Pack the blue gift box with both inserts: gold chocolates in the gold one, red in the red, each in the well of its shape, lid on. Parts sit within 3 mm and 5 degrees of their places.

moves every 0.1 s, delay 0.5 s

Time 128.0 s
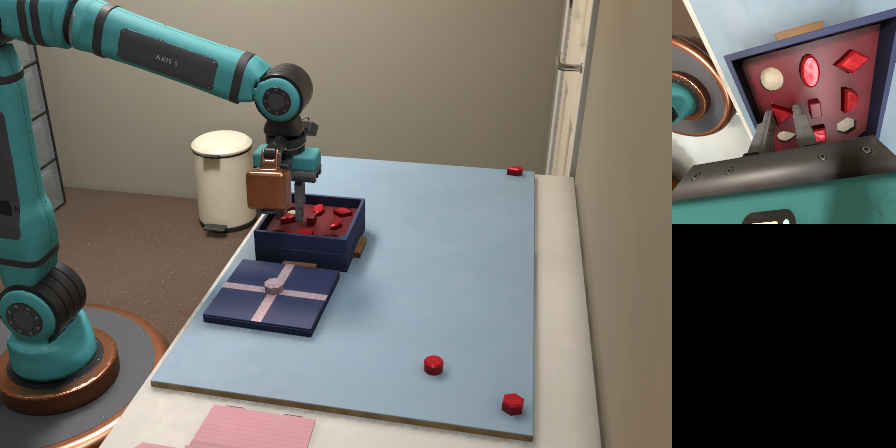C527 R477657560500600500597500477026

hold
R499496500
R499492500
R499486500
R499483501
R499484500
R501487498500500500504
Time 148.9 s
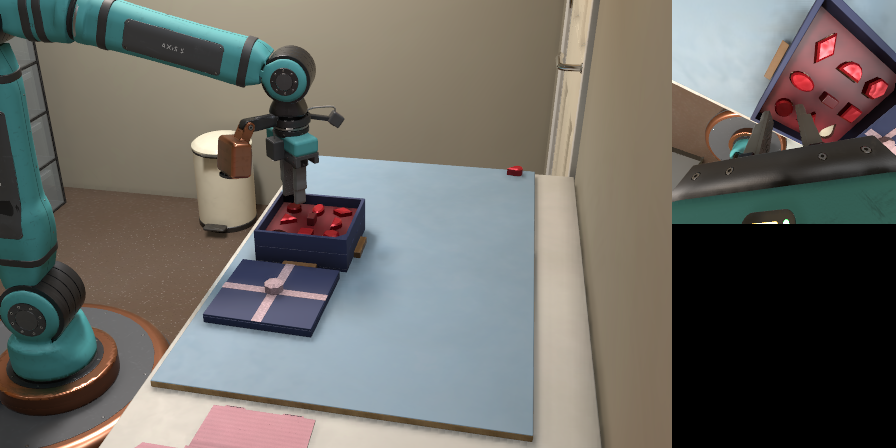C527 R479651572500600500553500415033

R567499536
R567499536501503499500
R567499536501503499500
R567499536501503499500
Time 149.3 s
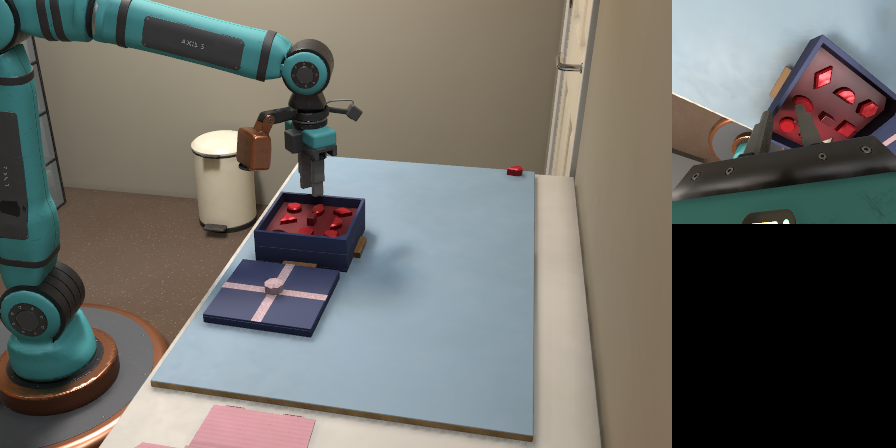C527 R494651580500600500551500414033

R567499536500503499500
R567499536
R566499536500502499500
R567499536501503499500
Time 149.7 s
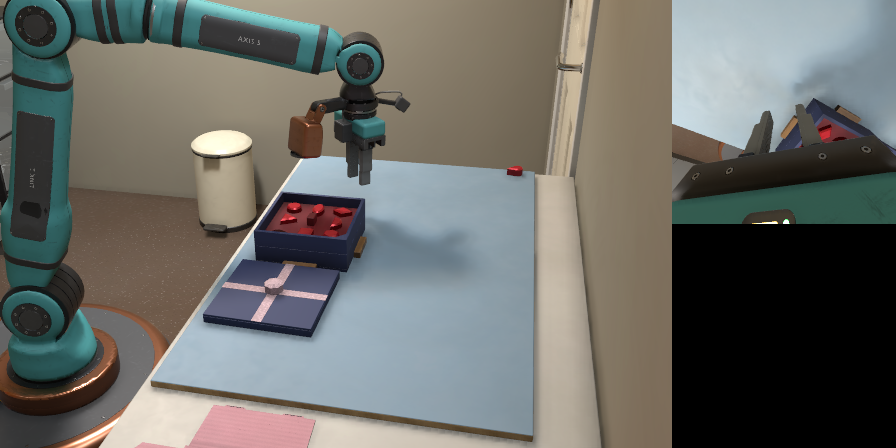C527 R517651592499600500548500412033

R567500536
R567501535501503500500
R567505536500503500500
R567509535500503499500
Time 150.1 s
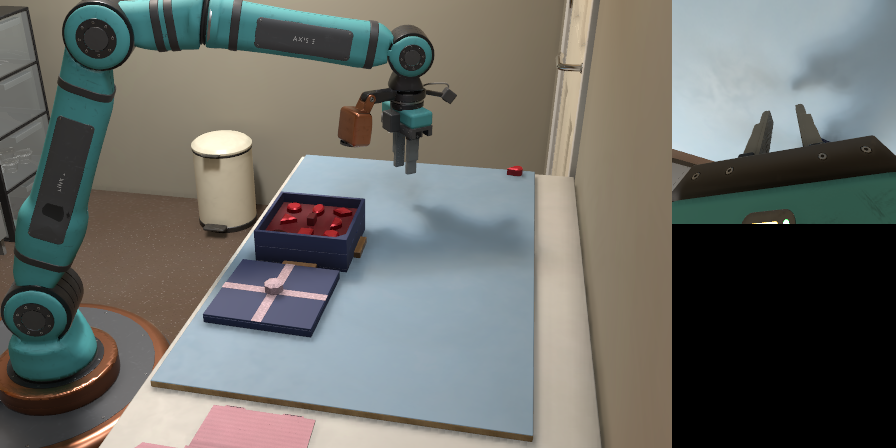C527 R537651603500600499546500411033

R566513535500502499500
R564516534501502499500
R558517530501502499500
R551516527501502499500
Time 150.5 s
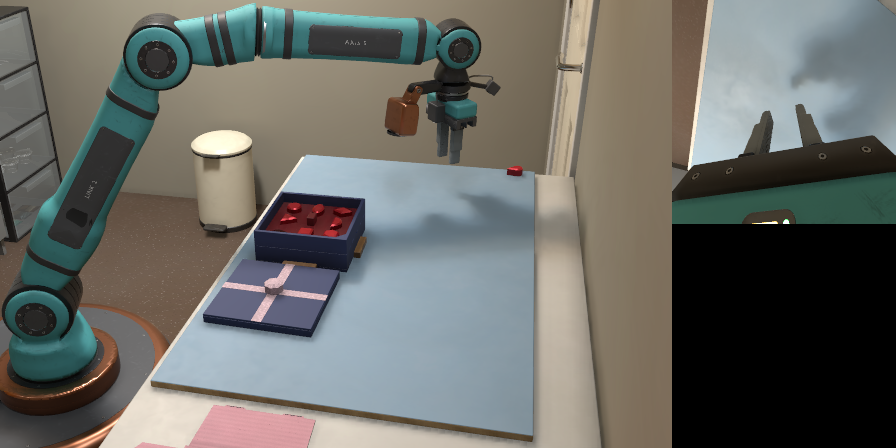C527 R563651617499600500543500409033

R537513520500502499500
R524510513
R511506506
R504501502
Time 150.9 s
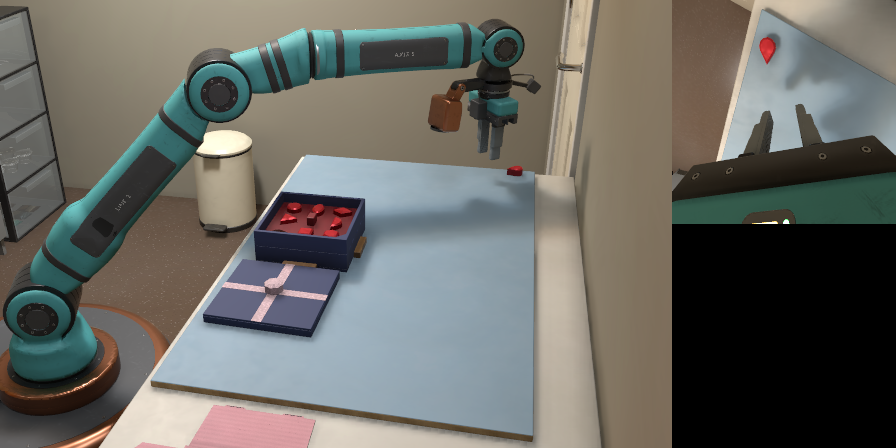C527 R585657629499600500540500408033

R500499500
hold
hold
hold
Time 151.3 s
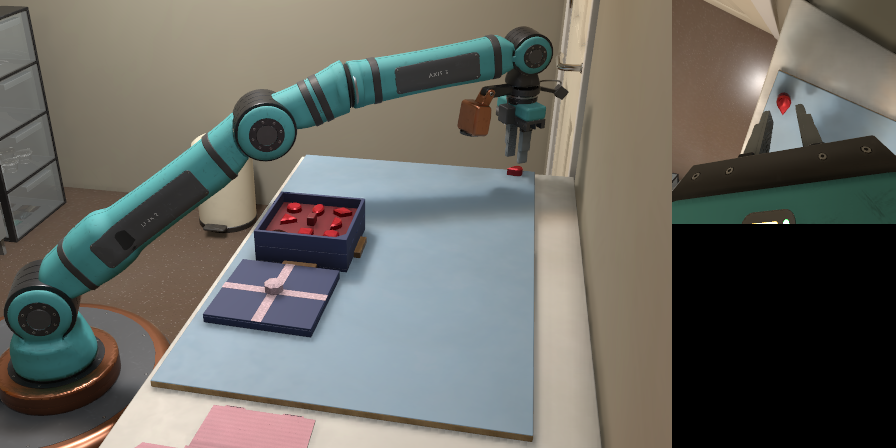C527 R596661635500600500538500408033

hold
hold
R498498499
R498497499
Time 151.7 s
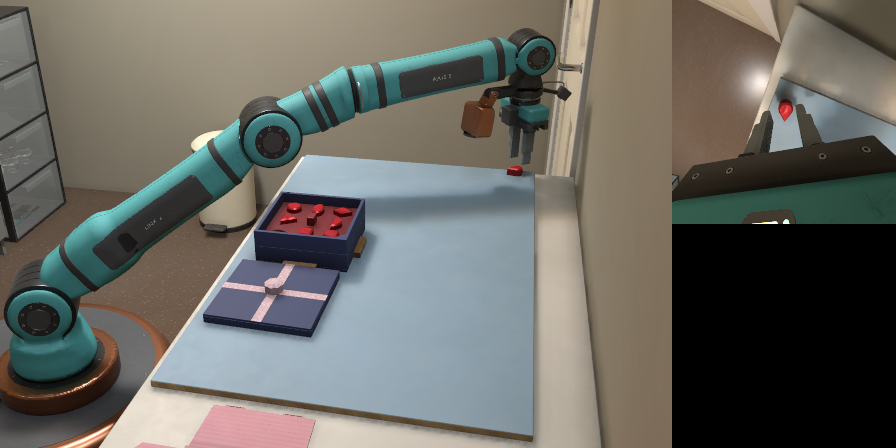C527 R596661635500600500538500408033

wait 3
R498504498500503500500
R497509497500505500500
R497512497500505500500
R497512498
R497509499
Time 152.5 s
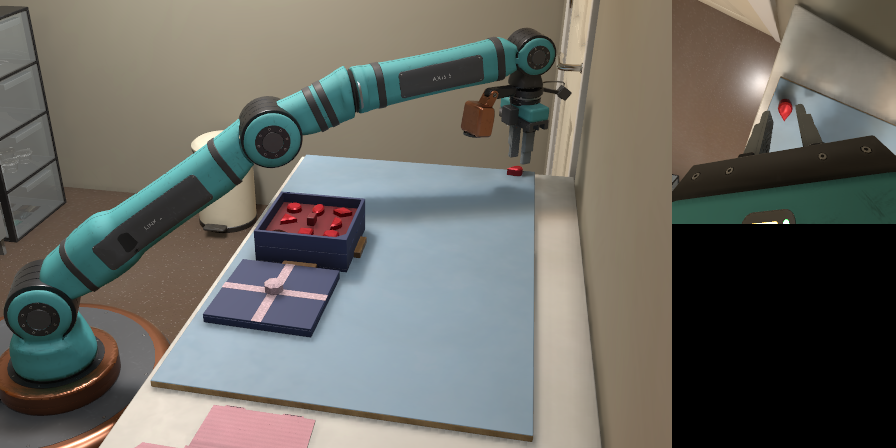C527 R596661635500600500538500408033

R498506499500500500497
hold
R499500500500500500497
hold
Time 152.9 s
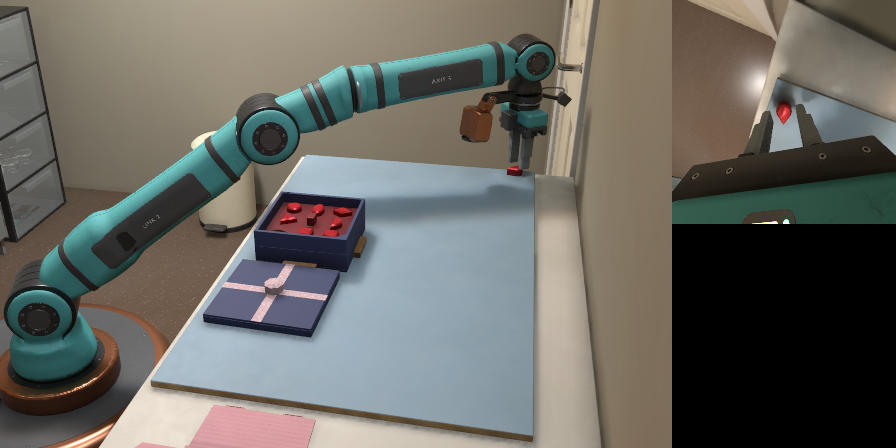C527 R596666634500600500534500406033

R499499500500500500497
hold
R499498499500500500497
hold
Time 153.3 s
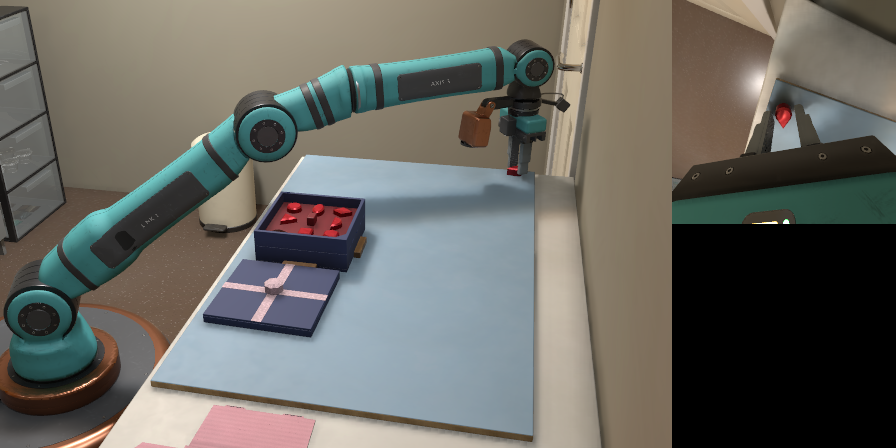C527 R596667634500600500534500406027

R498498499500500500497
hold
R498497500
R498493499
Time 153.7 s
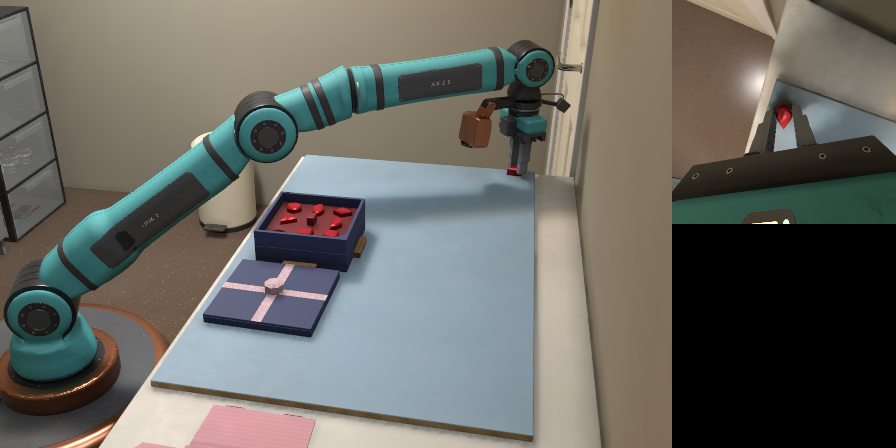C527 R596667634500600500534500406022

R496487498501499499500
R489478493501494499500
R479470486500487500500
R465464476500478500500
R453464469500470500500
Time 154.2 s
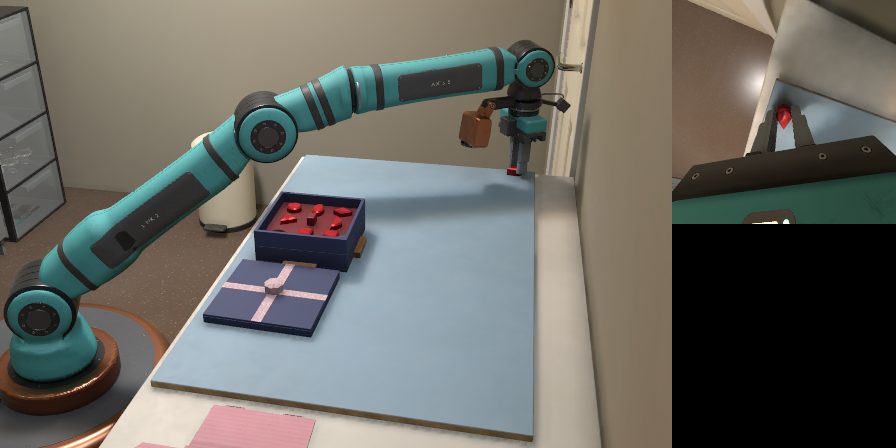C527 R596667634500600500534500406021

R443467462500464500500
R437472459500460500500
R435481456500459500500
R433489455500458500500
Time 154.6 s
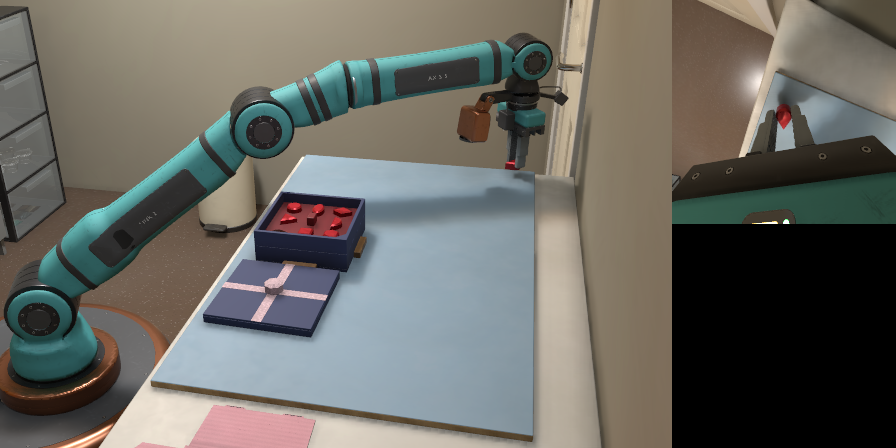C527 R592660632500600500542500409021

R433494455500458500500
R433497455499457500500
R433498455499457500500
R433499455499457500500
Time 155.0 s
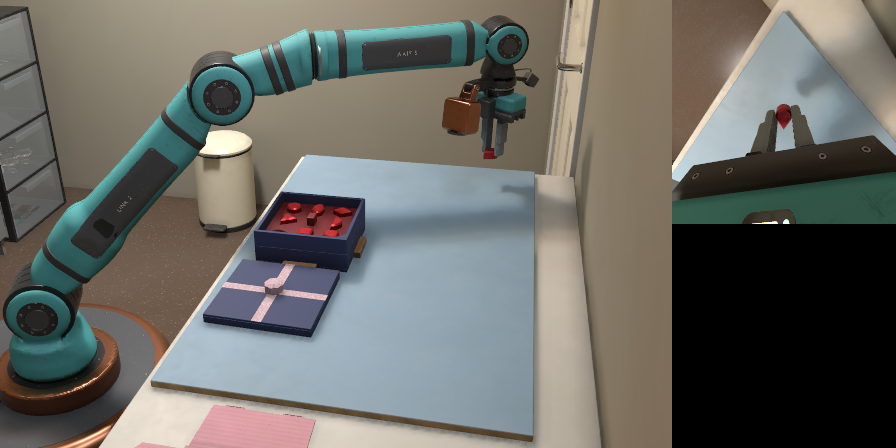C527 R571650617500600500579500439021

R433499455500457500500
R433499455500457500500
R433499455500457500500
R433499455499458500500
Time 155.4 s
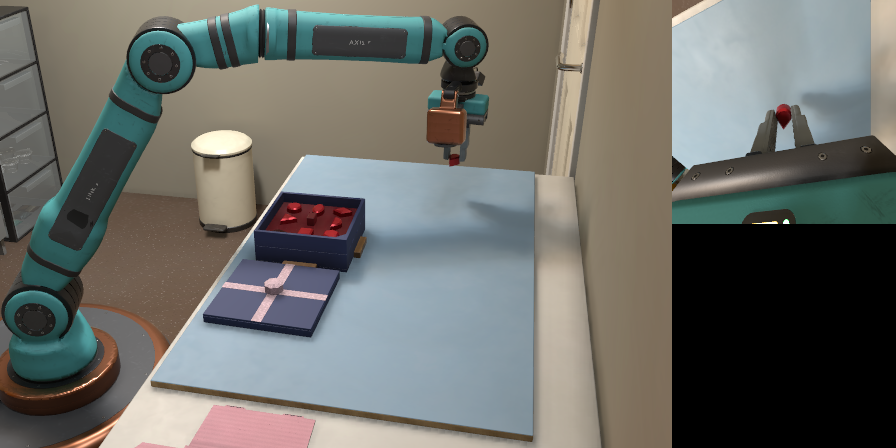C527 R552649604500600500598500478021

R434499455499458500500
R434499456500457500500
R434499455500457500500
R433499455500457500500
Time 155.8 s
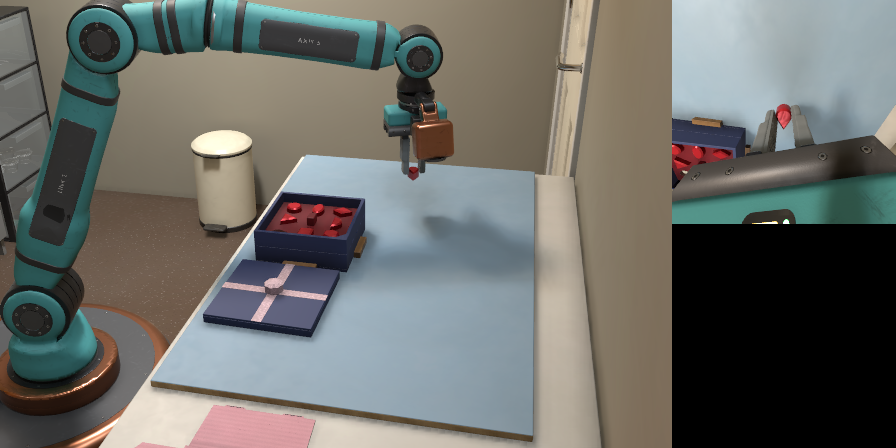C527 R530649589500600501596500528021

R433499455499458500500
R434499456499458500500
R439499459499460500500
R445499464500464501500
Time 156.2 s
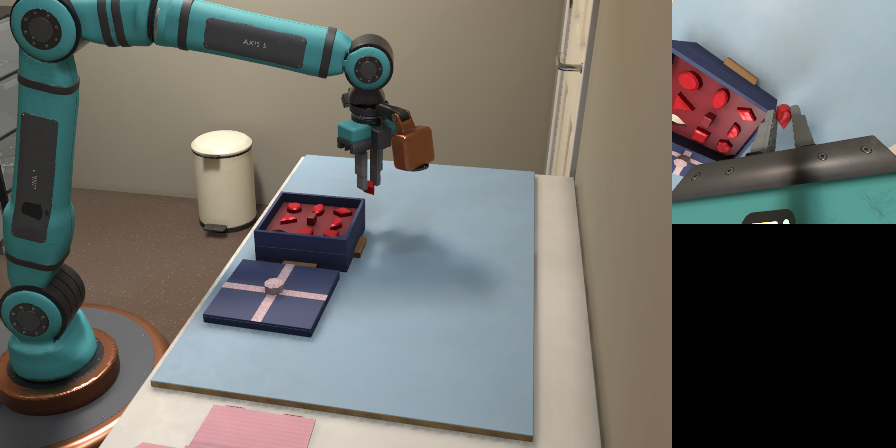C527 R505649572500600501566499575021

R459499473500473501500
R474500483500483501500
R487499492
R494500497499497500500
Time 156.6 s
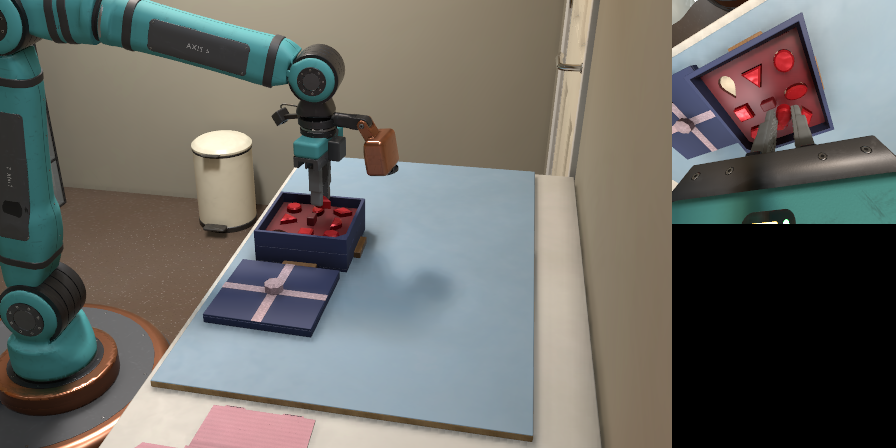C527 R483649557501600500523500597021

hold
hold
R500498500500500500500
hold
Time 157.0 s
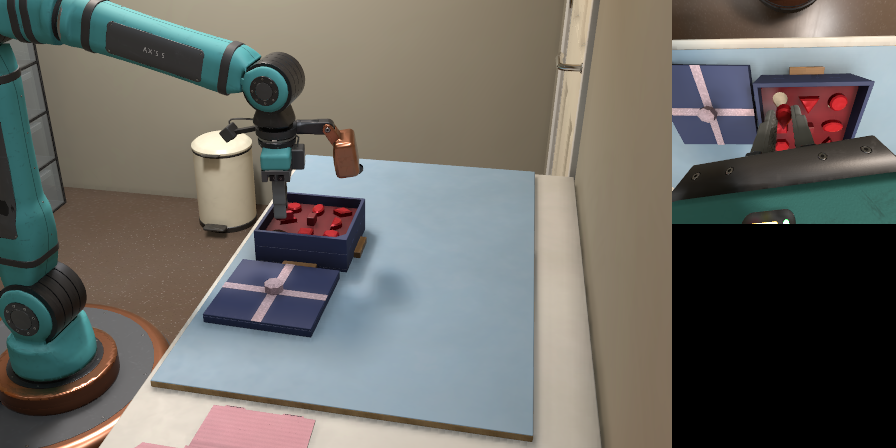C527 R472649550500600500498500600021

R499502500
R499511501
R499518501
R499519501
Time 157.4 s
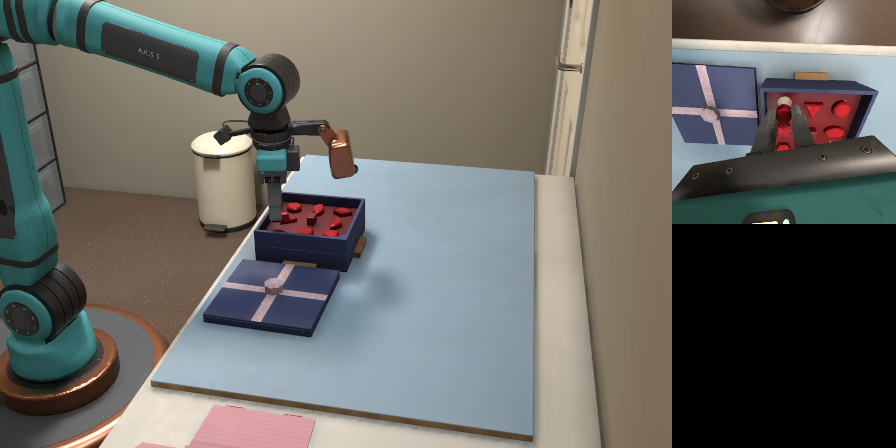C527 R472650549500600500497500600021

R499515500
R499510500
R499506500
hold
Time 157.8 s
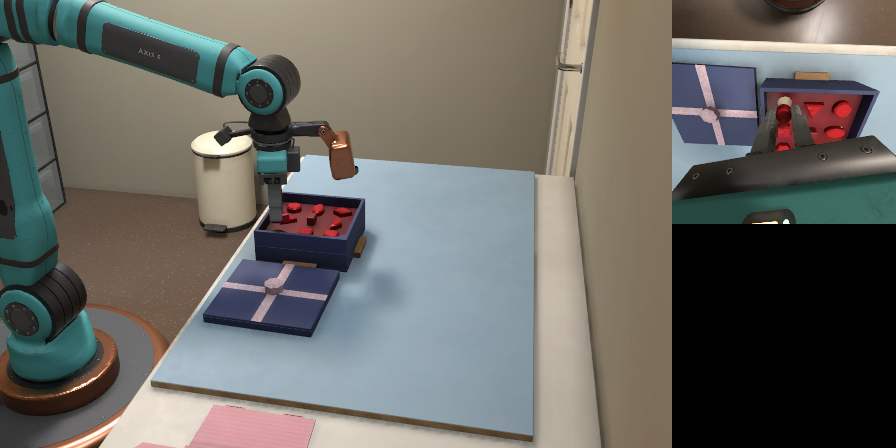C527 R472652549500600500497500600021

hold
hold
hold
hold
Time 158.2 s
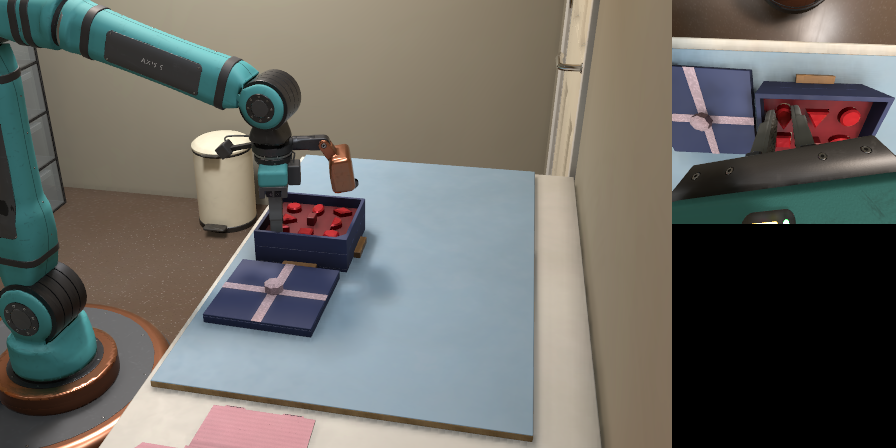C527 R472657549500600500497500600021

hold
R500500501
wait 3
R499499501500500500507
hold
hold
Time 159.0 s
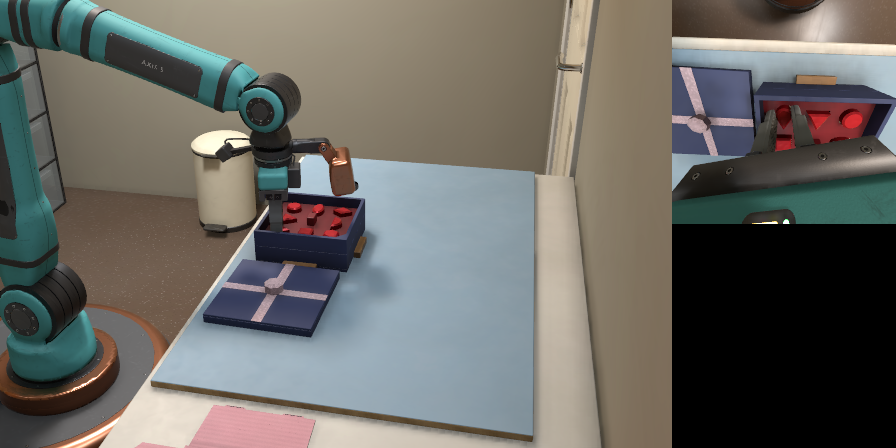C527 R472658549500600500497500600021

hold
R499498500
R499493500
R499487500
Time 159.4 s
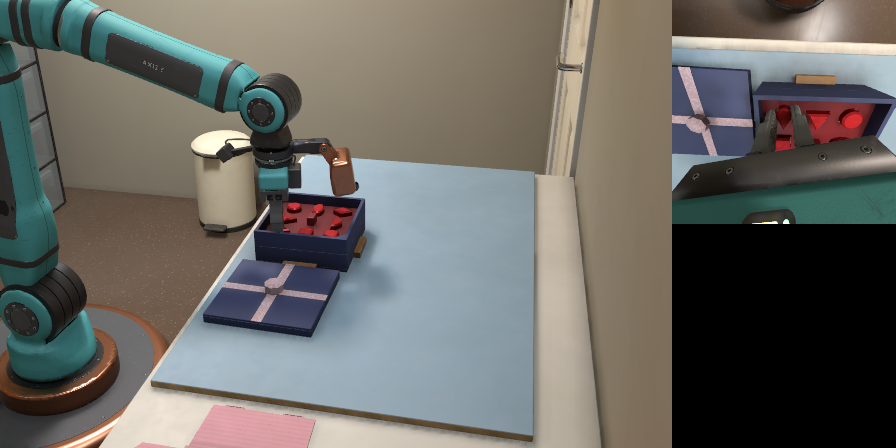C527 R472658550500600500497500600028

R499481499
R499479498500500500511
R499484492500499500500
R499491483
R500496467500497500500
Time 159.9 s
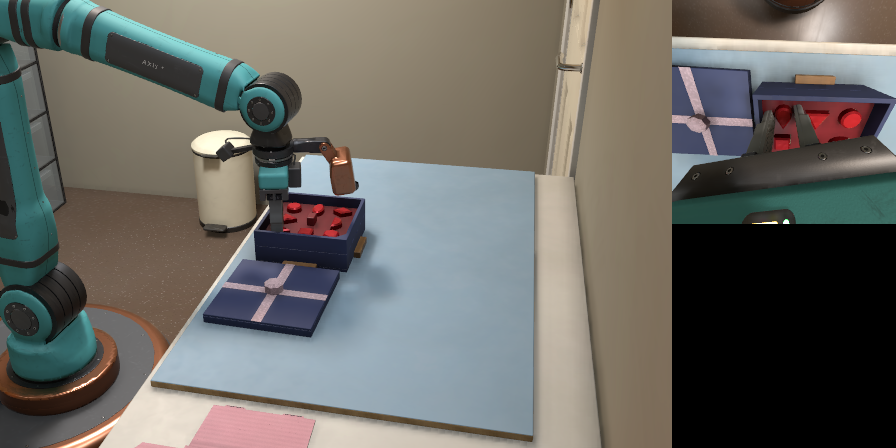C527 R472656550500600500497500600028

R501498453500496500500
R500499442500495500500
R500500437500495500500
R499505439500495500500
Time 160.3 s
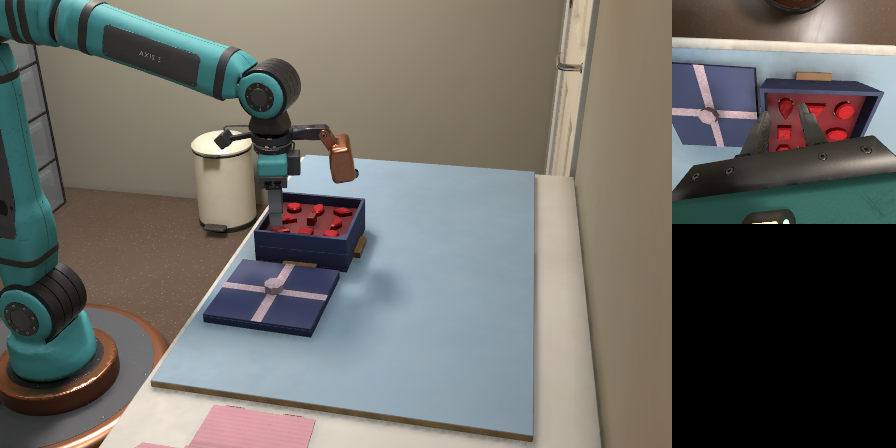C527 R472651547500600500496500600039

R500513445499495500500
R500518459
R500520474499498500500
R499514487
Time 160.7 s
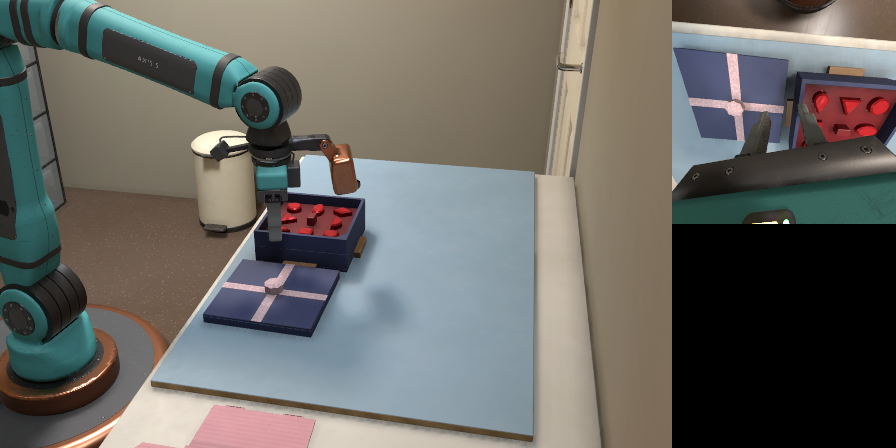C527 R472651530500600500491500600039

R499508495
hold
hold
hold
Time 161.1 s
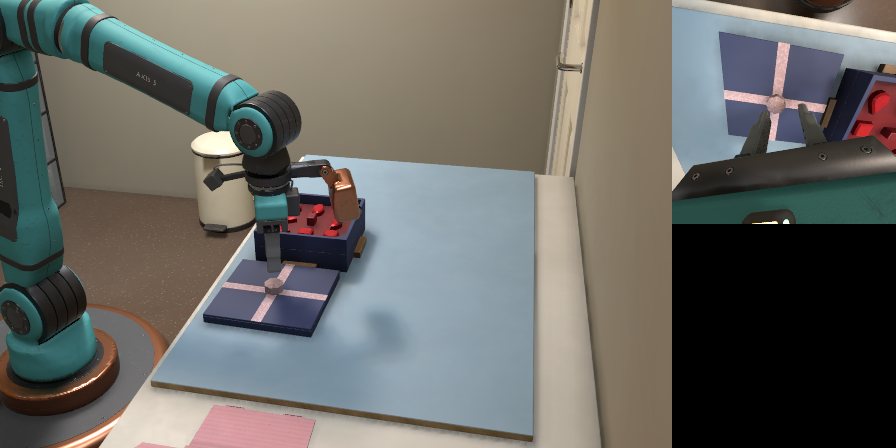C527 R473656514500600500487500599039

R499503501
R499508502
R499512502
R499513501
R499510501
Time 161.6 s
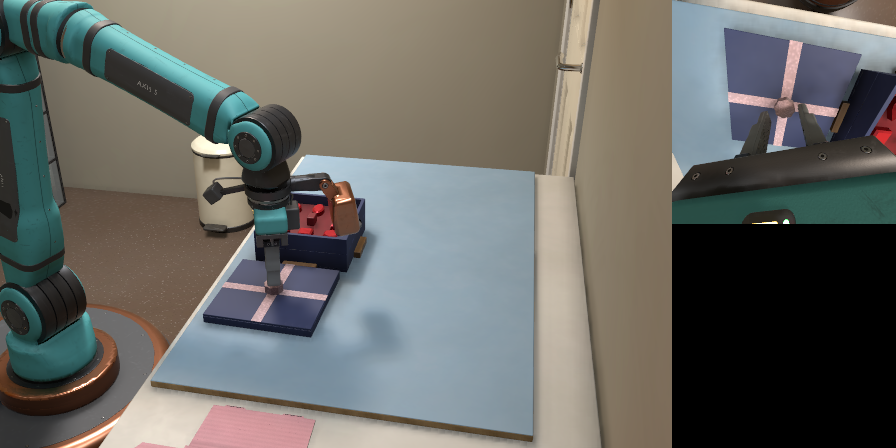C527 R473658513500600500487500599039

R499506500
hold
hold
hold
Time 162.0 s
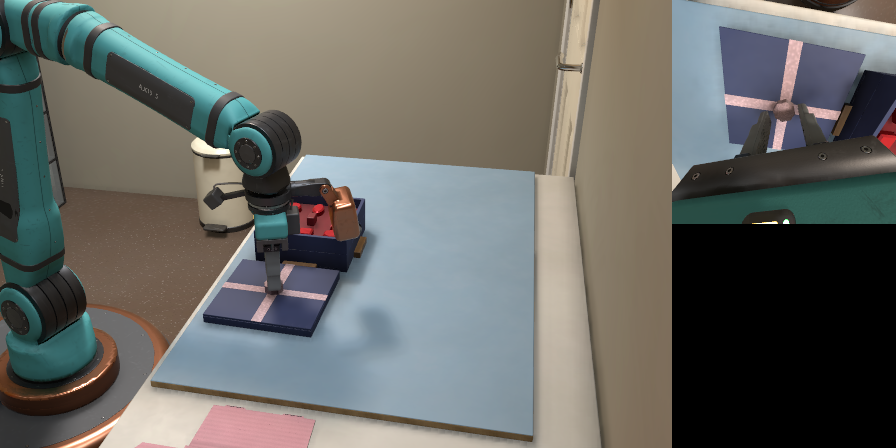C527 R472663513500600500487500599039

R499499501500500500495
hold
R499499501500500500495
hold
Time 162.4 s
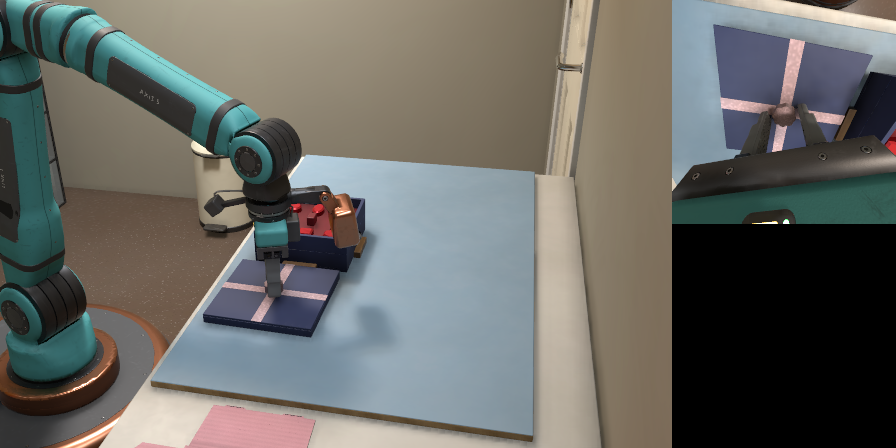C527 R472664513500600500487500599039

R500499501500500500495
hold
hold
hold
R499494500500500500495
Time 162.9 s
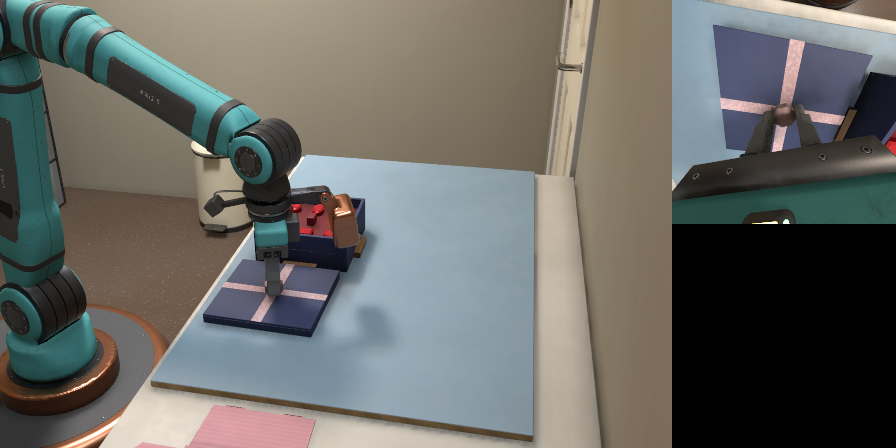C527 R472664513500600500487500599031

R499486500
R499474500
R499461501
R499456501
R500457501
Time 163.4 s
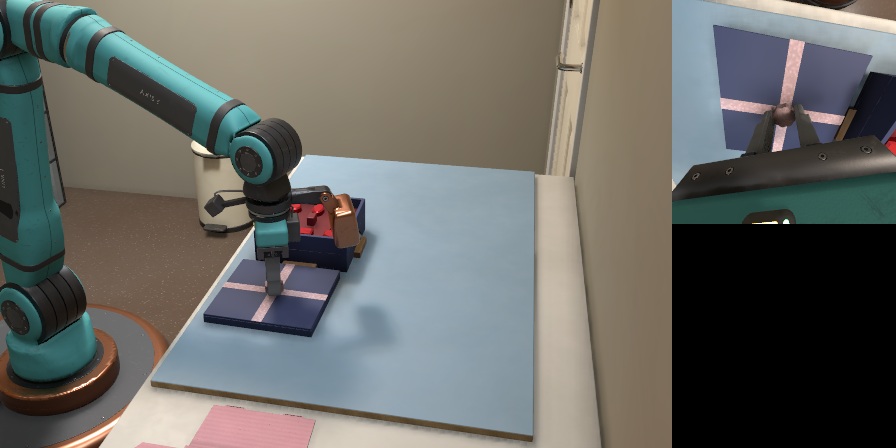C527 R472664513500600500487500599029

R501468506
R504481514
R508491528500499500500
R513497542
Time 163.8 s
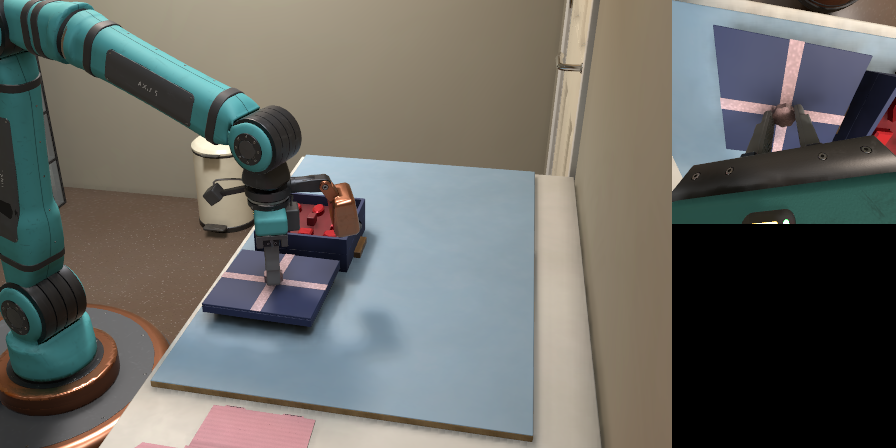C527 R472655513500600500487500599029

R516499553
R518499559500499499500
R519499562
R519500563
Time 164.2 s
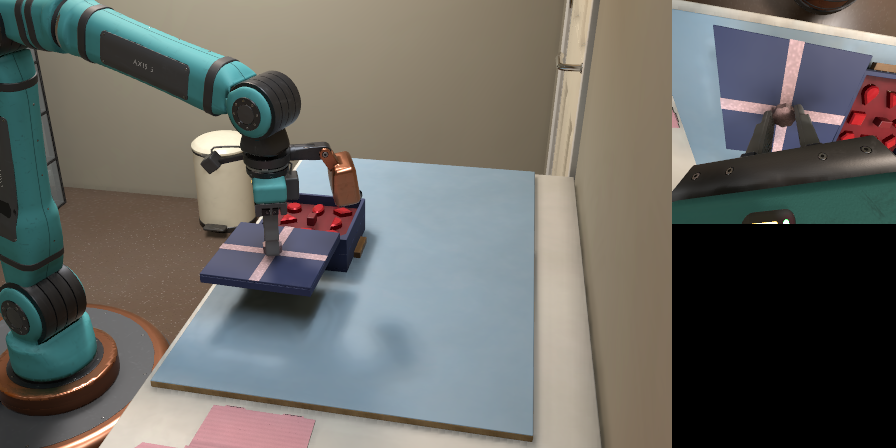C527 R473645515500600500487500599029

R518501560501499500500
R516501555
R513500543501499500500
R509500529
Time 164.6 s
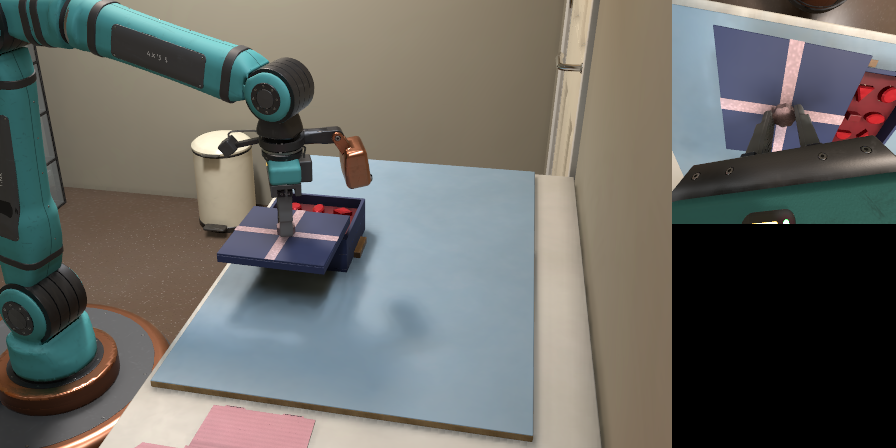C527 R479645533500600500485500599029

R504499516
hold
hold
hold
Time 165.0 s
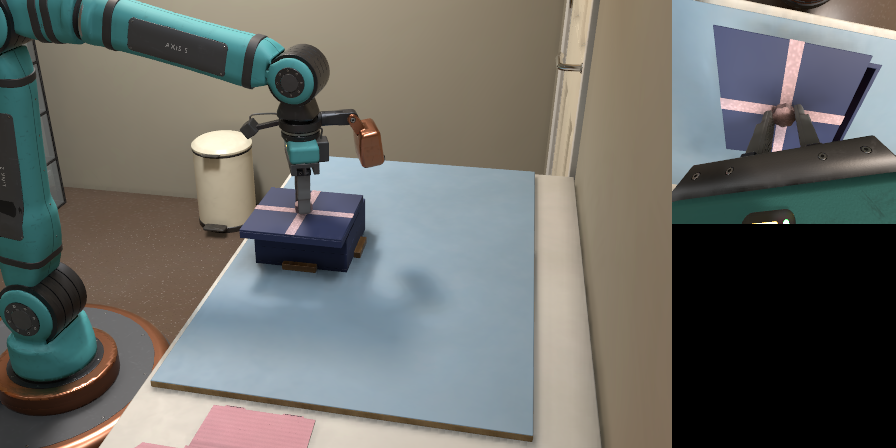C527 R485646554500600500484500599029

hold
R499500500
R499502500
R499504500
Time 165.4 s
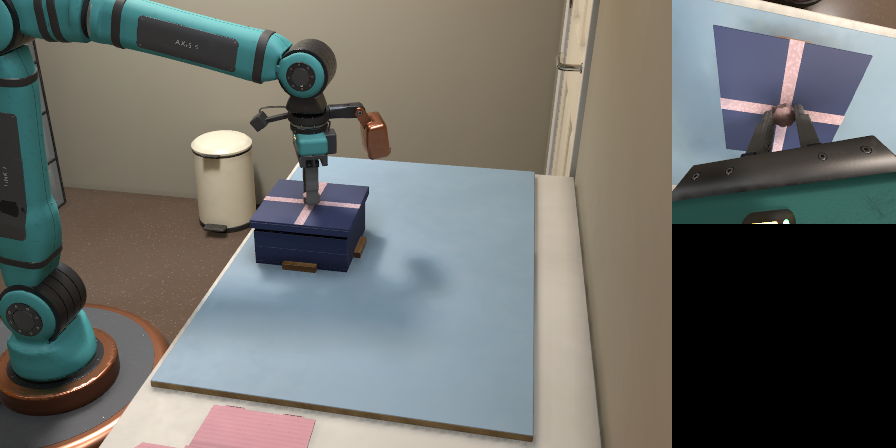C527 R487646558500600500484500599029

R499504500
R499505500
R499504500
R499505500
R499504500
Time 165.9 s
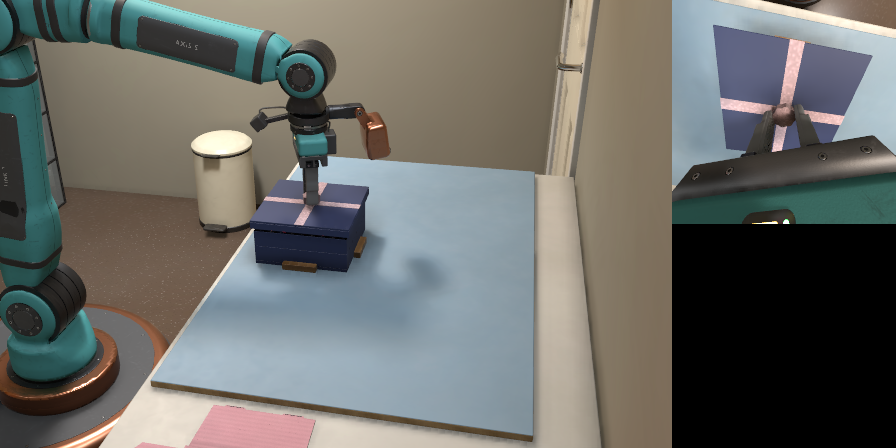C527 R487647558500600500484500599029

R499504500
R499504500
R499504500
R499502500
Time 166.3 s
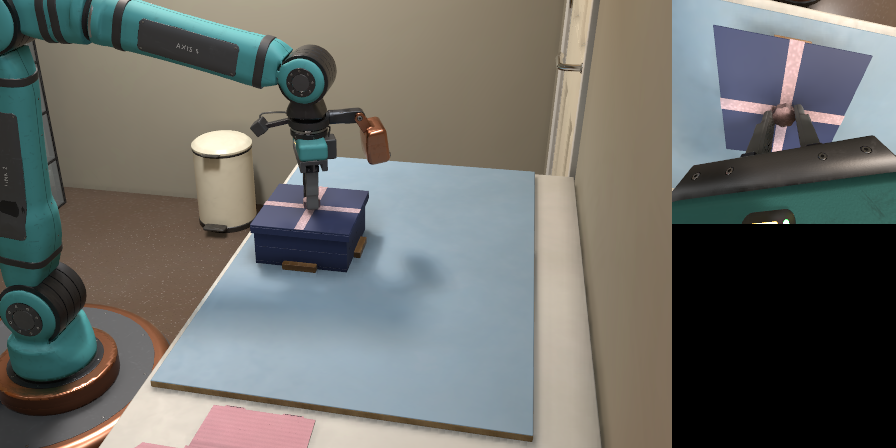C527 R487649558500600500484500599029

hold
R499498500
hold
hold
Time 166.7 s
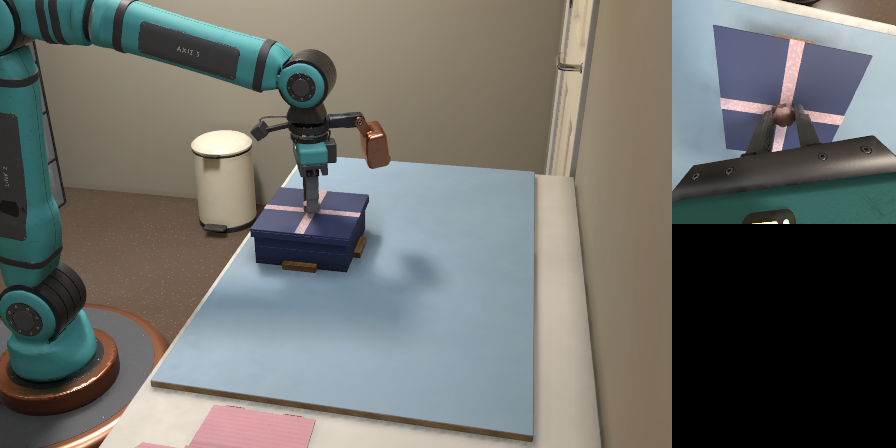C527 R487651558500600500484500599029

hold
hold
hold
R499499500500500500510
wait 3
R499494500
R499484500
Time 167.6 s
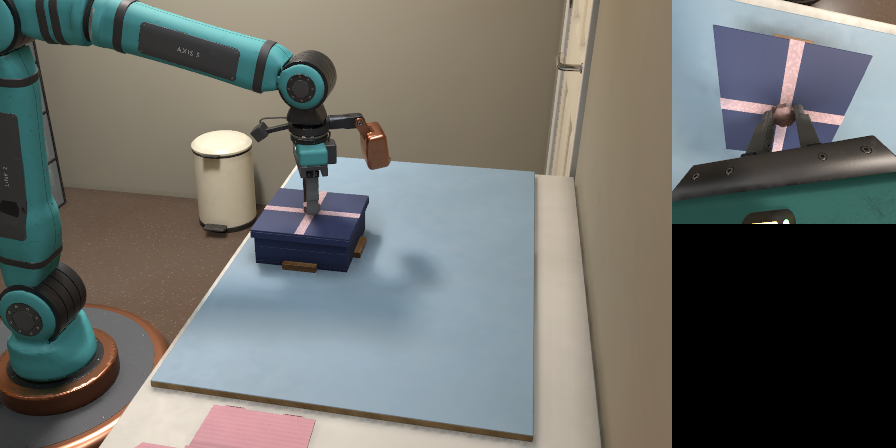C527 R487651558500600500484500599039

R499469500
R499455500
R499449500
R499450500
R499461500
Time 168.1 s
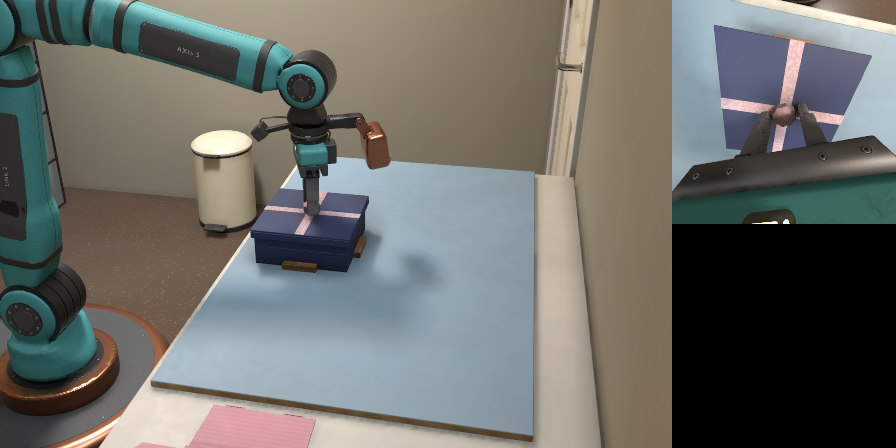C527 R487648558500600500484500599039

R499476500
hold
hold
hold
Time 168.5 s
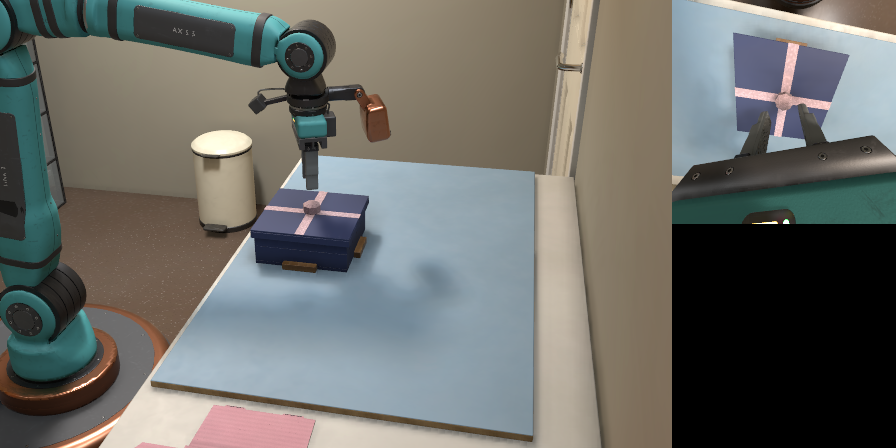C527 R487632558500600500484500599039

hold
hold
hold
hold
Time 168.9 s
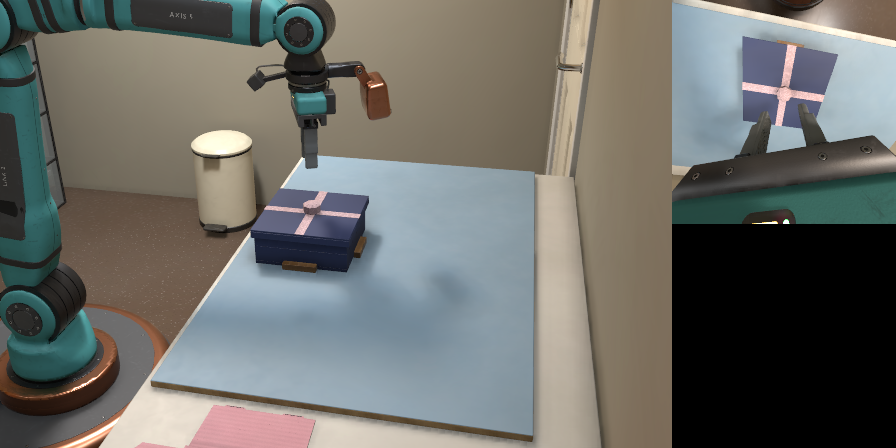C527 R487628558500600500484500599039

hold
hold
hold
hold
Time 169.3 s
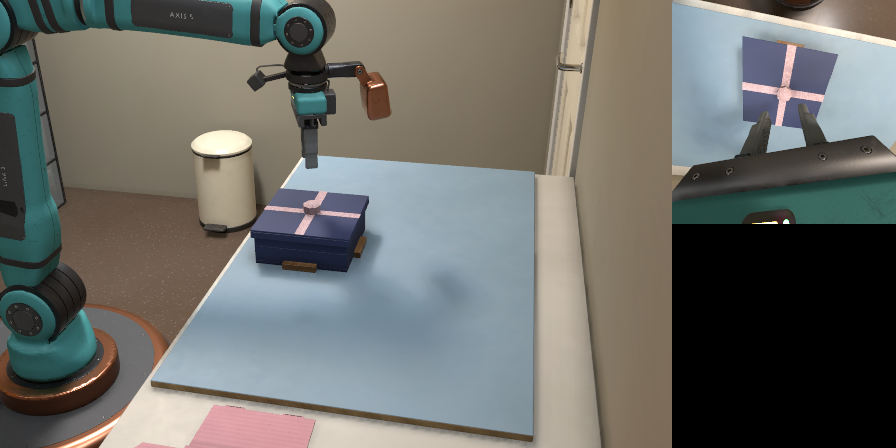C527 R487628558500600500484500599039

hold
hold
hold
hold
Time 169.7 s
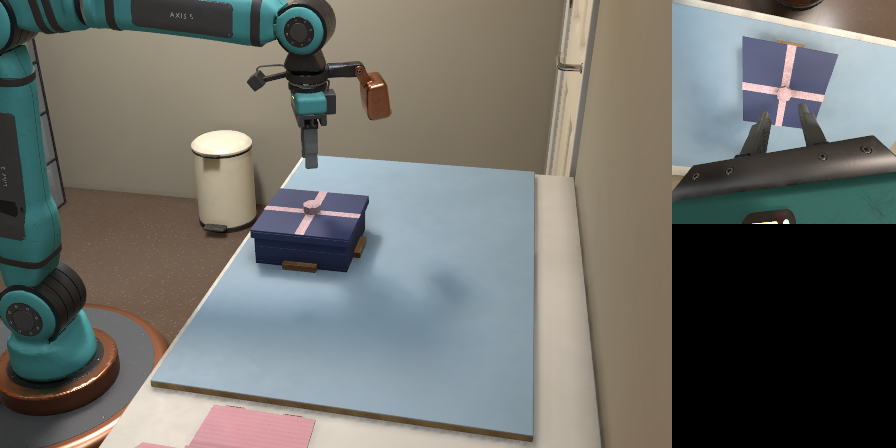C527 R487628558500600500484500599039

done
